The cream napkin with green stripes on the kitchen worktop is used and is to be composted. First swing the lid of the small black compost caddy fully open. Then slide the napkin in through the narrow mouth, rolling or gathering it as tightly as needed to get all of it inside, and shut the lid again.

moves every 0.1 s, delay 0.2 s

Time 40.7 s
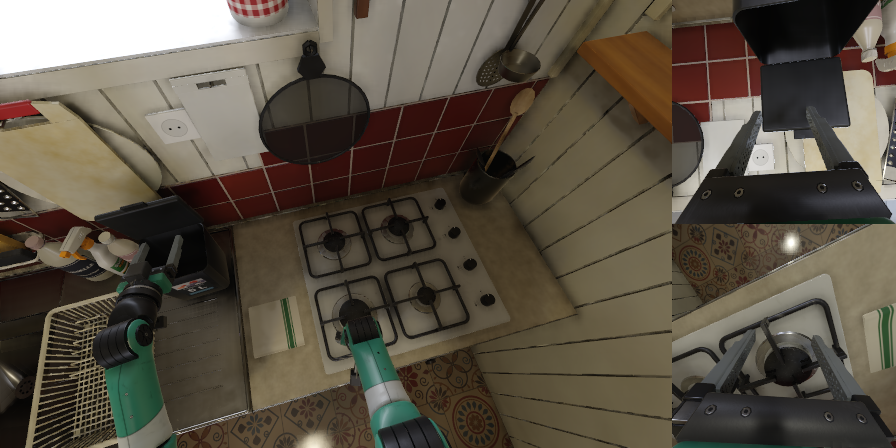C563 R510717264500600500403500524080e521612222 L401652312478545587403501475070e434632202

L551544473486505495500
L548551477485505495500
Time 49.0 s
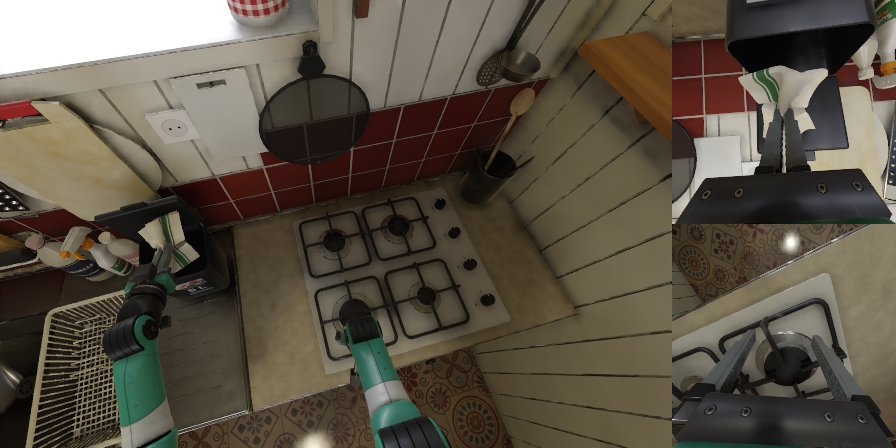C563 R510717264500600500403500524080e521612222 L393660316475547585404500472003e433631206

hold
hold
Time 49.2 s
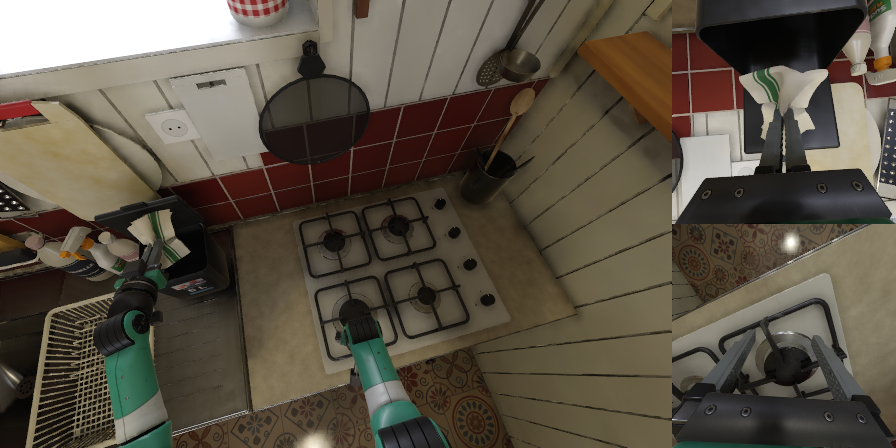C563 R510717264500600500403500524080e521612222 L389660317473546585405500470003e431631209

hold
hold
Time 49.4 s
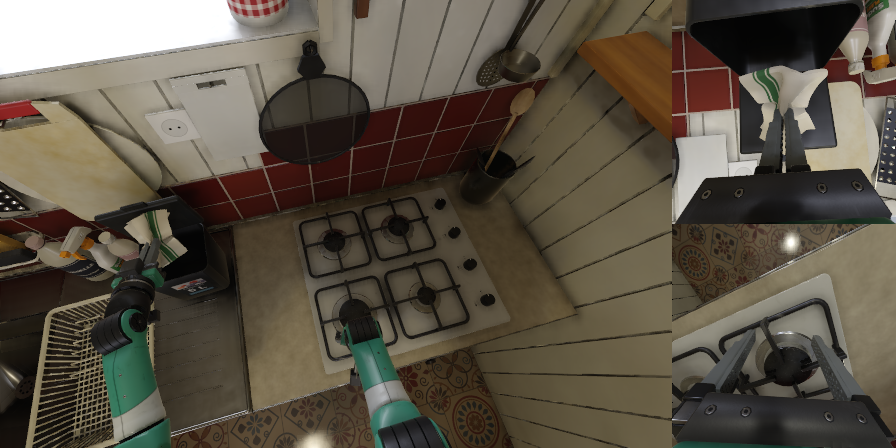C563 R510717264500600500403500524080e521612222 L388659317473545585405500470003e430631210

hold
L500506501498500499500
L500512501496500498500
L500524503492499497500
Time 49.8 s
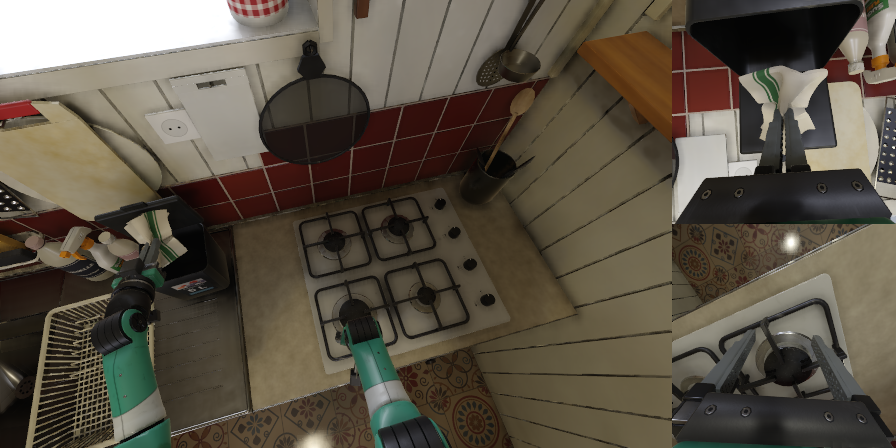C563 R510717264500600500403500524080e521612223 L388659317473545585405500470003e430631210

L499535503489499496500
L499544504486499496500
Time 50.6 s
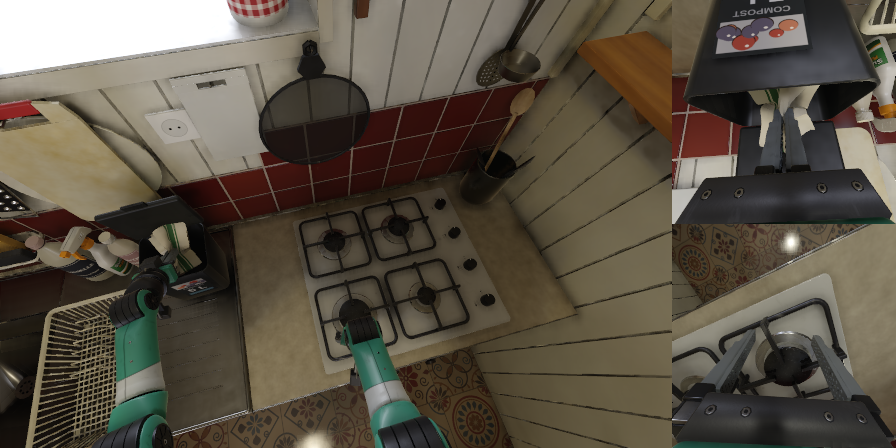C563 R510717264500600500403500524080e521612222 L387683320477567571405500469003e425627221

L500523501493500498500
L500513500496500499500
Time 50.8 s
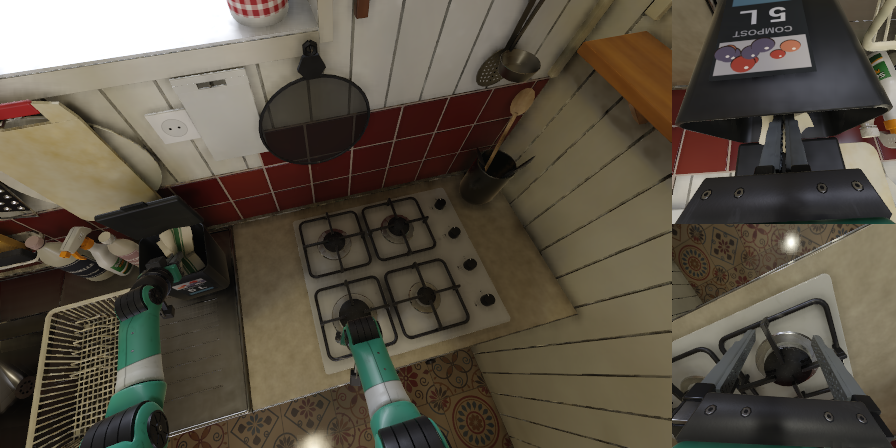C563 R510717264500600500403500524080e521612222 L387690320479572566405500469003e424625225

L500506500498500499540
L500501500499500500540
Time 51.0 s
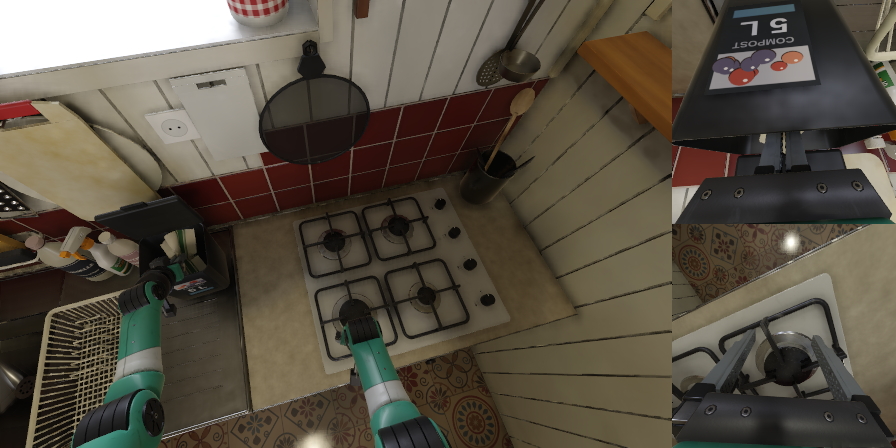C563 R510717264500600500403500524080e521612222 L387694320480575563405500469003e422623229

L499500500500500500540
L500500500500500500540
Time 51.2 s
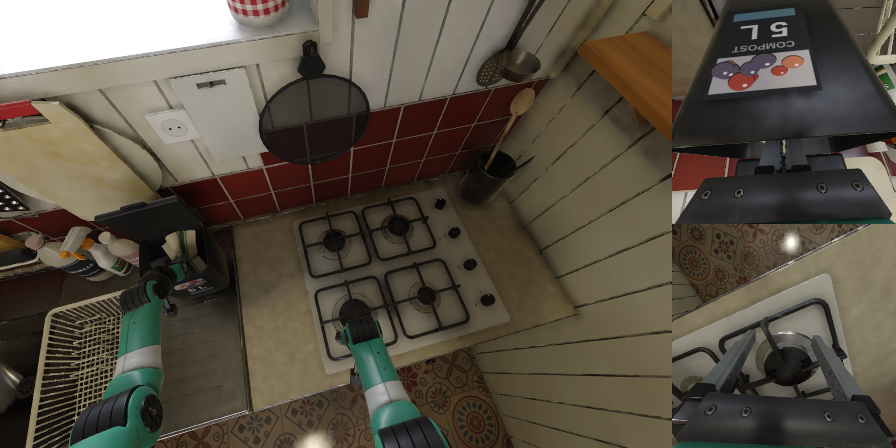C563 R510717264500600500403500524080e521612222 L387694320480575562405500469006e421622231

L500500500500500500536
hold
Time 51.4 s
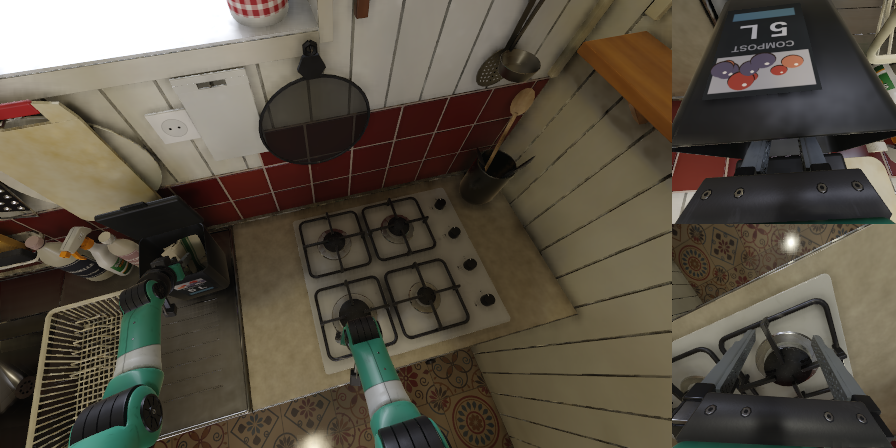C563 R510717264500600500403500524080e521612222 L387694320480575562405500469035e421622231

hold
hold
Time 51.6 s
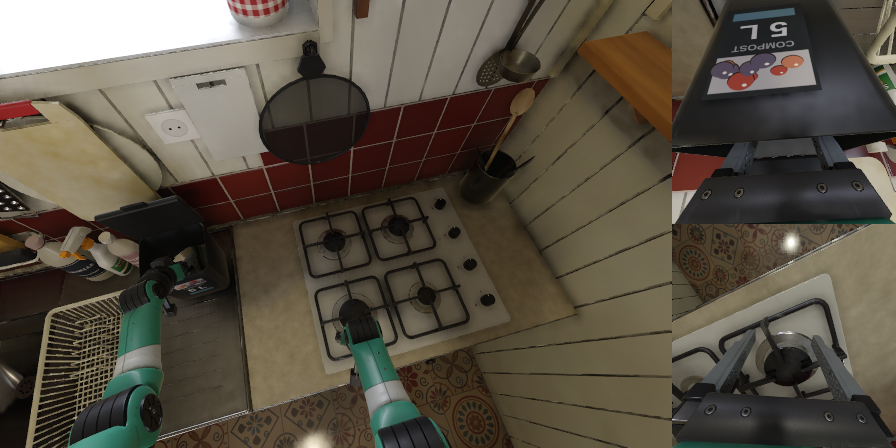C563 R510717264500600500403500524080e521612223 L387694320480576562405500469063e421622231

hold
hold
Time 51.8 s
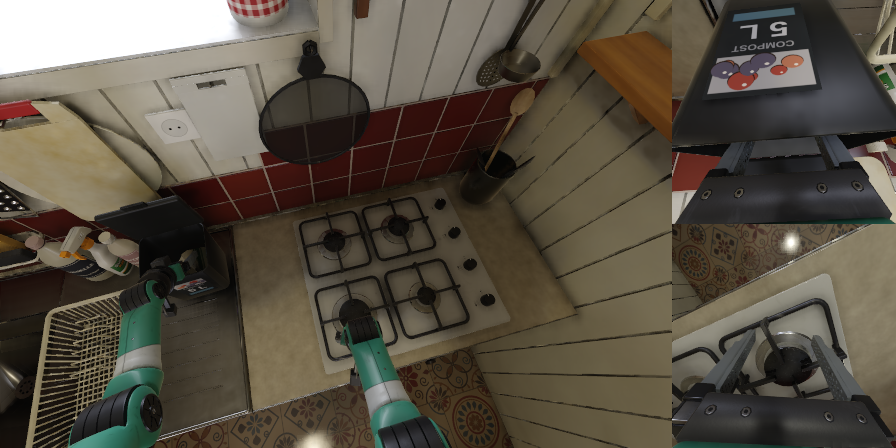C563 R510717264500600500403500524080e521612223 L387694320480576562405500469063e421622231

hold
hold
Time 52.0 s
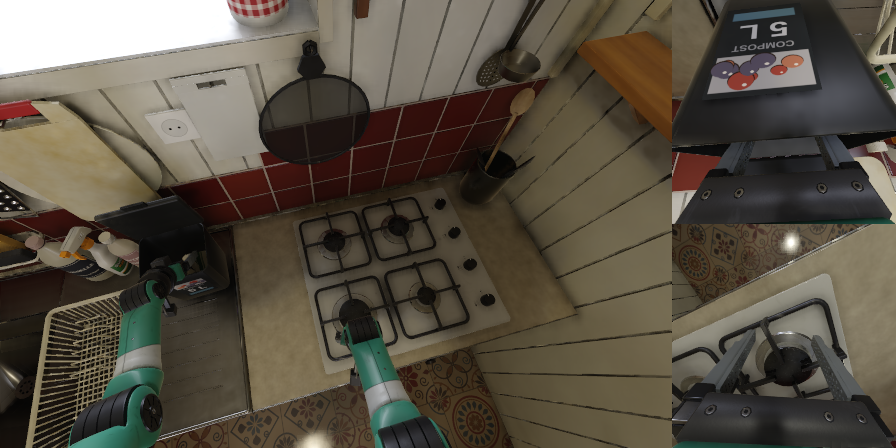C563 R510717264500600500403500524080e521612223 L387694320480576562405500469063e421622231

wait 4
L500495499502499500500
L500487499504499501500
L500474498508500503500
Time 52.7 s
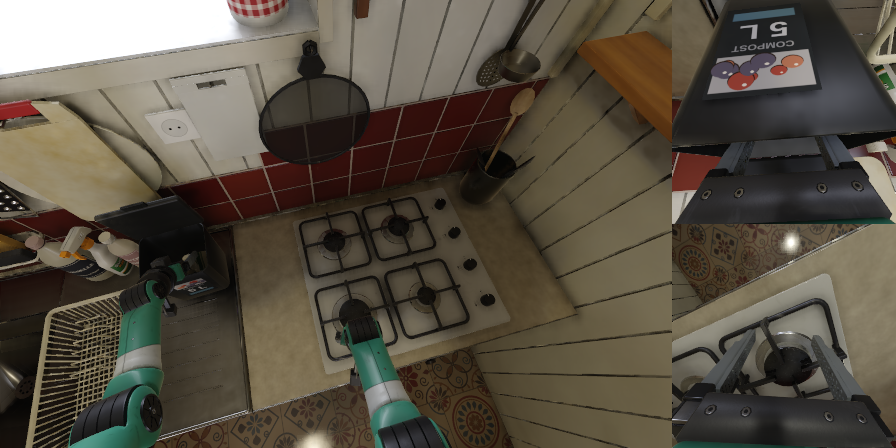C563 R510717264500600500403500524080e521612223 L387694320480576562405500469063e421622231

L500461498512500504460
L500450498515500505460
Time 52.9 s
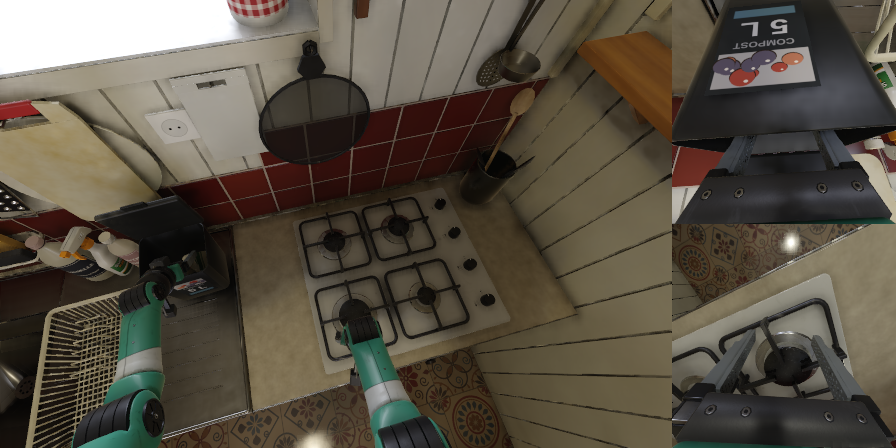C563 R510717264500600500403500524080e521612222 L387692320479574564405500468063e422623229

L500443499517500505460
L499438500517500506460
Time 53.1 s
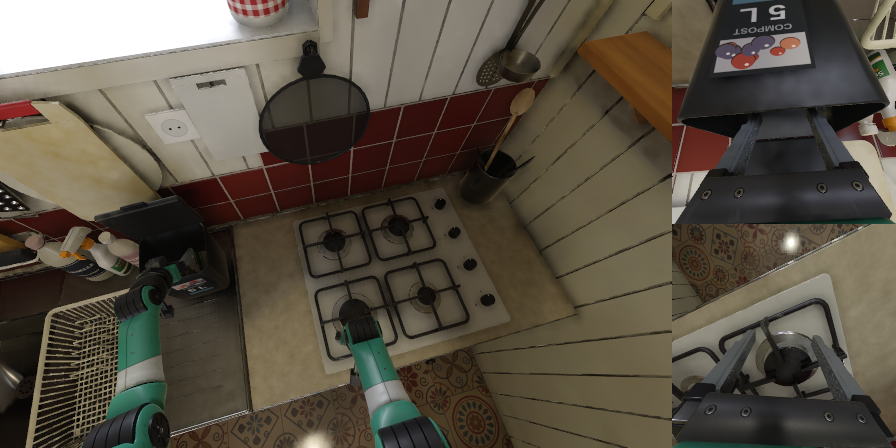C563 R510717264500600500403500524080e521612223 L387685320477569569405500469059e424625225

L499434502516500506500
L498431503515500505500
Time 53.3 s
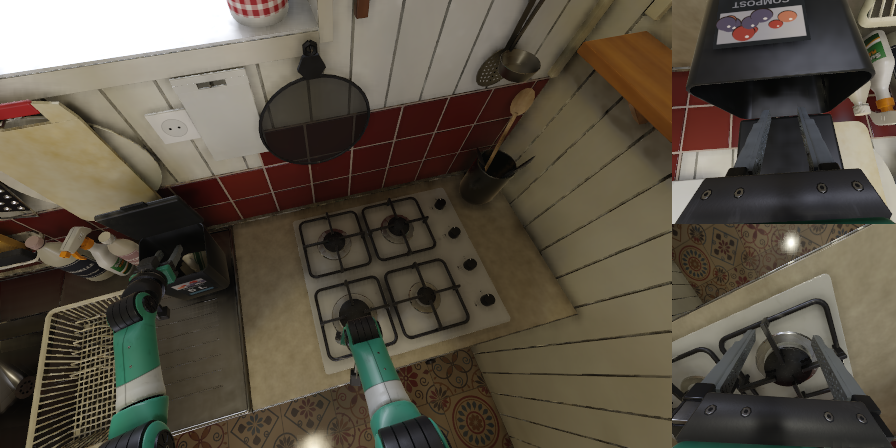C563 R510717264500600500403500524080e521612223 L387676319475561575405500469031e426628219

L499430505514500504500
L498430505514500504500
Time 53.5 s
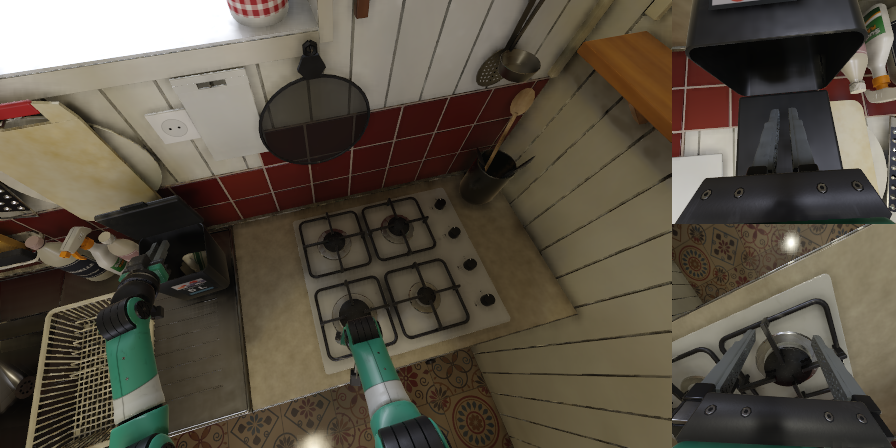C563 R510717264500600500403500524080e521612223 L387665319473554580405500468012e428629215

L499432505514500504500
L498441507511500504500
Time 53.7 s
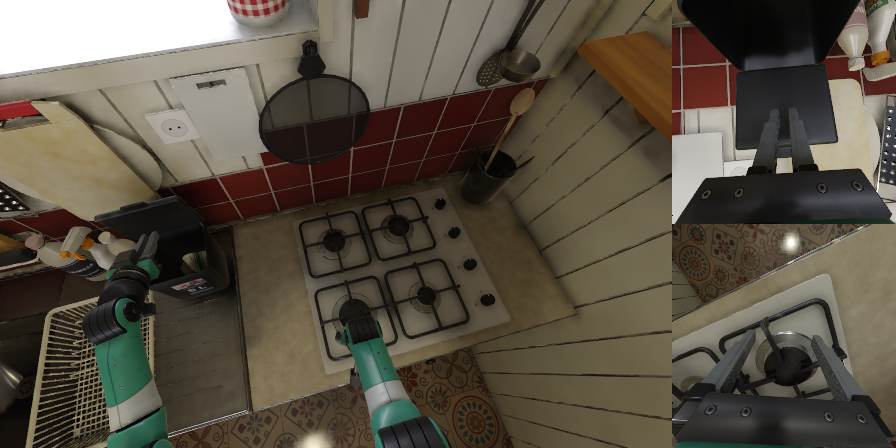C563 R510717264500600500403500524080e521612223 L387653320472547584405500468012e429630213

L497453510509500503500
L494468517504500502500
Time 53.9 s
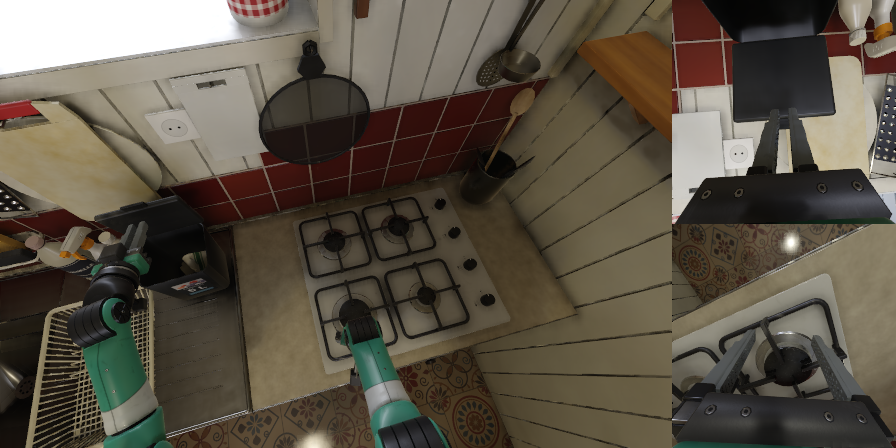C563 R510717264500600500403500524080e521612223 L386642321471539587405501468012e429630213

L492480524501500500500
L490492531497500499500
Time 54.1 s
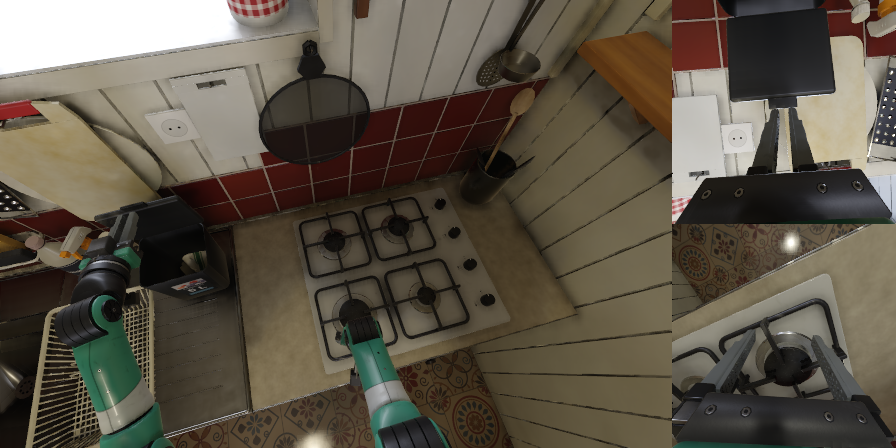C563 R510717264500600500403500524080e521612223 L386634323470535589405500468012e428630214

L489499534496500498500
L490508529494500498500
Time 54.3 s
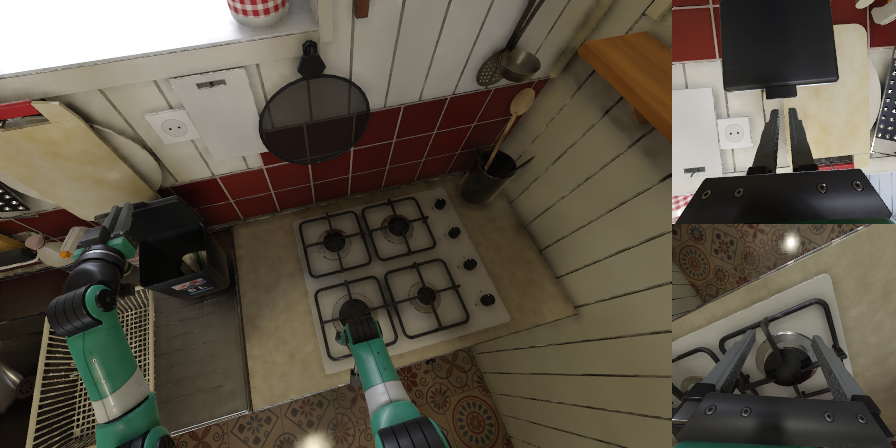C563 R510717264500600500403500524080e521612223 L384631327470535589405500468012e427628217

L493514521494500498500
L496517512494500499500
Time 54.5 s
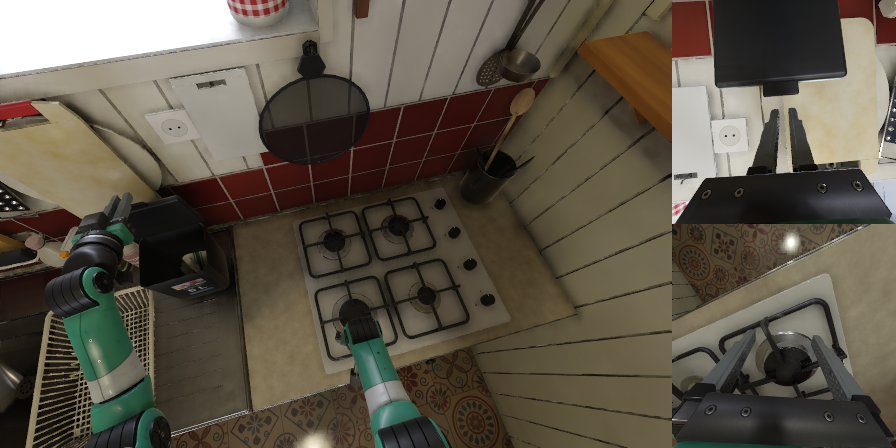C563 R510717264500600500403500524080e521612222 L382631333471537588405501468012e424626223

L498516507496500499500
L499511503497500499500
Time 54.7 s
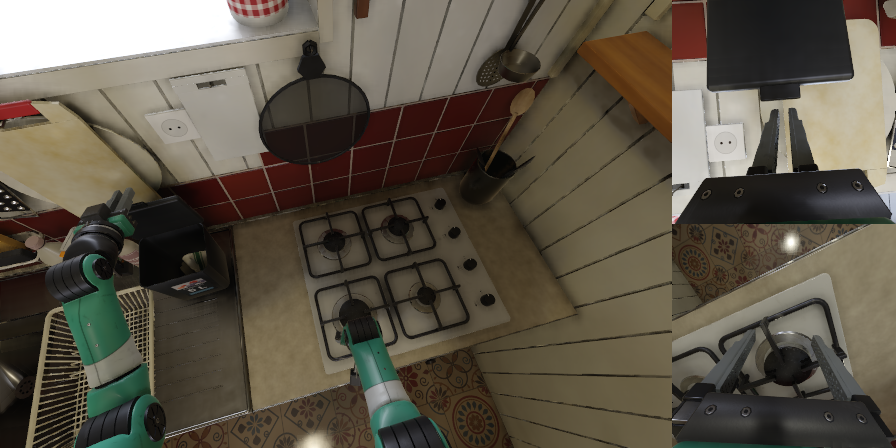C563 R510717264500600500403500524080e521612222 L381634336471541587405500468012e423624228

L499506502
hold
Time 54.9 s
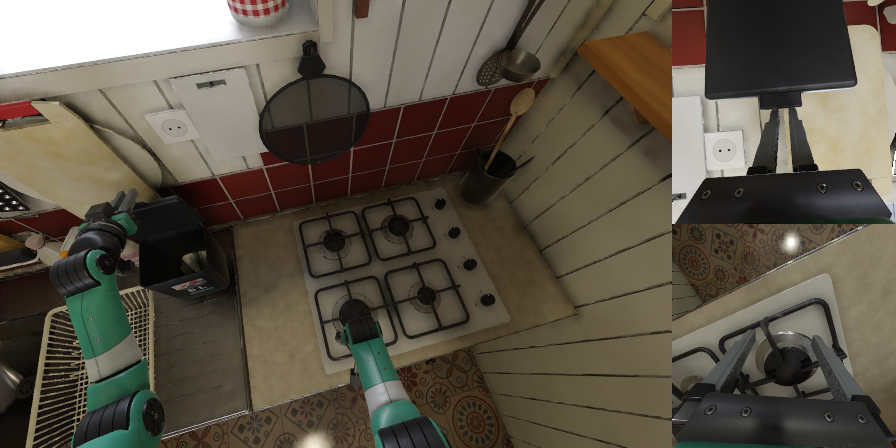C563 R510717264500600500403500524080e521612222 L381636337471543586405500468012e422623229

hold
hold
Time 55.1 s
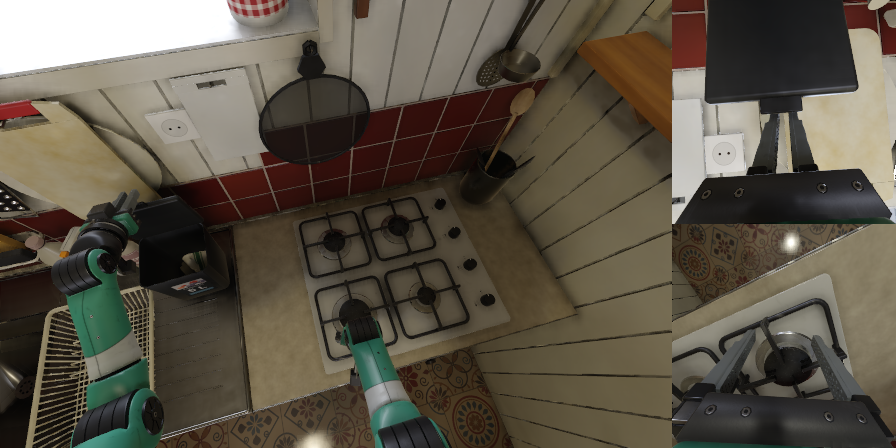C563 R510717264500600500403500524080e521612222 L381637337472544585405500468012e422623230

L503502494
L505503486501501501500
L509507475502501501500
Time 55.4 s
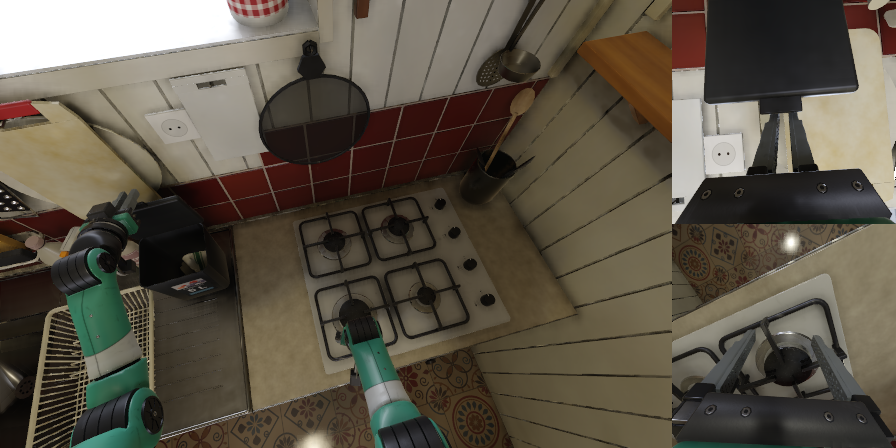C563 R510717264500600500403500524080e521612222 L381637338472544585405500468012e422622230

L511511466
L513519460502500501500
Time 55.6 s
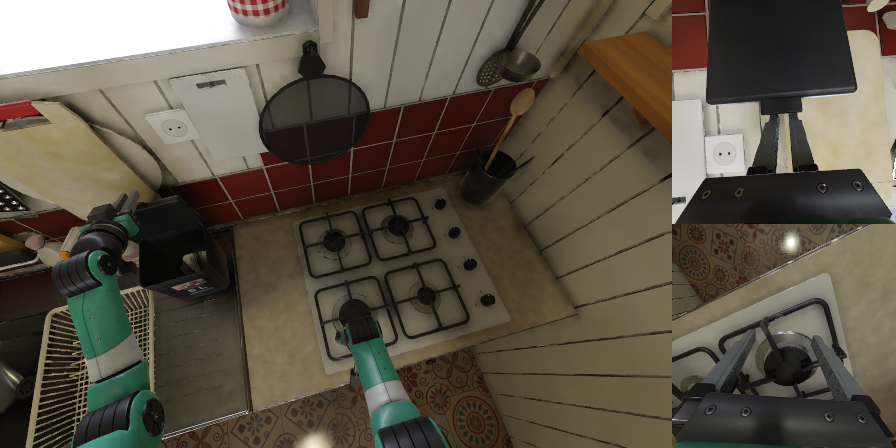C563 R510717264500600500403500524080e521612222 L381638336472544585405500469012e422623228

L514525457
L514532459
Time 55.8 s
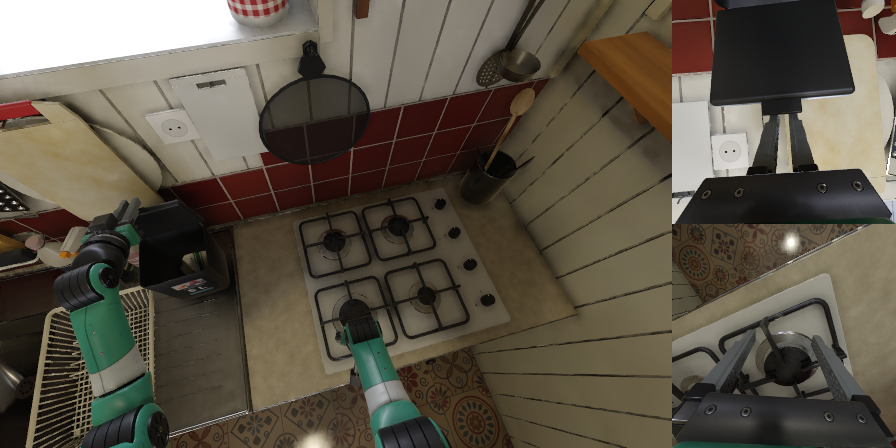C563 R510717264500600500403500524080e521612222 L383639331472542586405500469012e424626223

L513536462
L511538468498500499500
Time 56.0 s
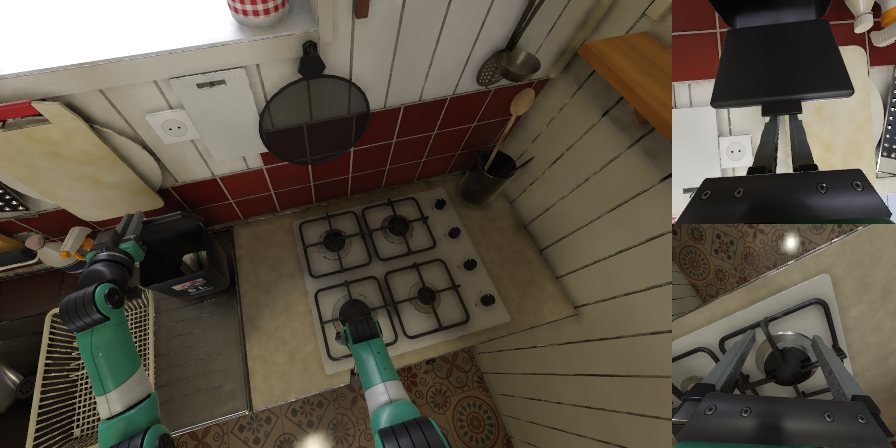C563 R510717264500600500403500524080e521612223 L385642324472541587405500469012e427629216

L509540473496500498500
L507542478494500498500
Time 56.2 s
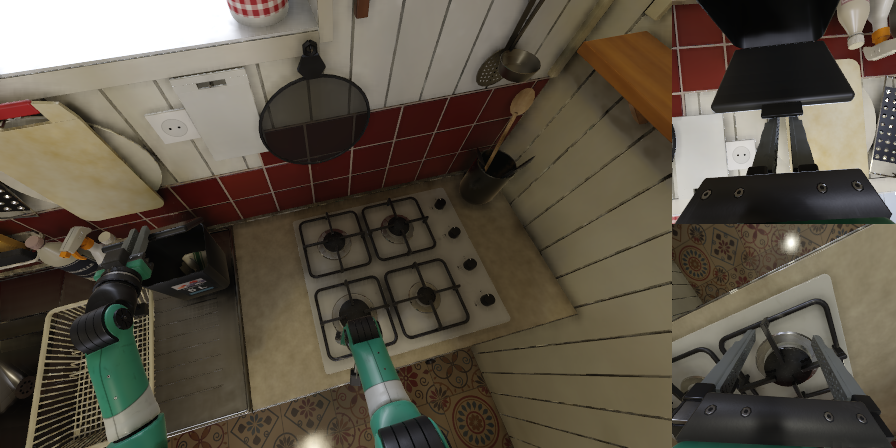C563 R510717264500600500403500524080e521612223 L388648317472541587405500469012e430631209

L506545481492500497500
L505541486492500498500
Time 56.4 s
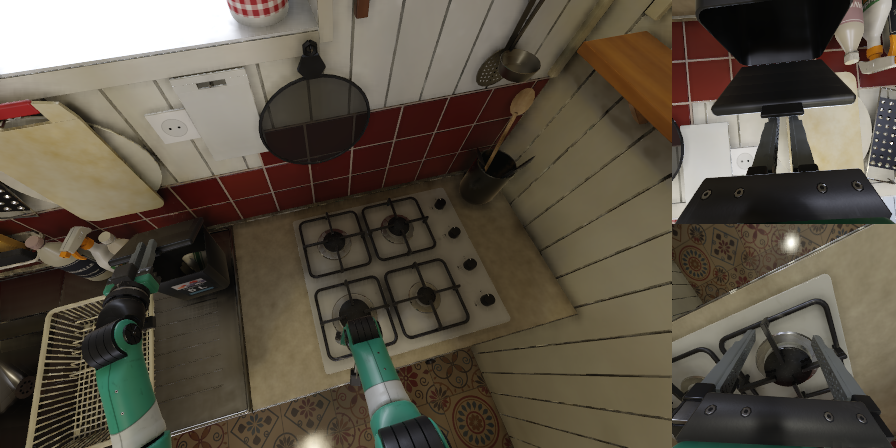C563 R510717264500600500403500524080e521612223 L389654312472543586405500469012e433632204

L503534491493500498500
L502525495495500499500
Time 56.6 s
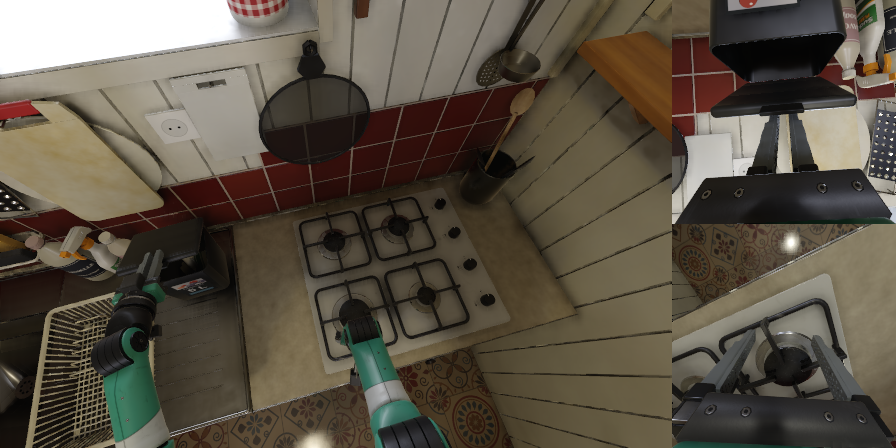C563 R510717264500600500403500524080e521612223 L390662309473546584405500469012e434632202

L501519497496500498500
L500513498497500499500
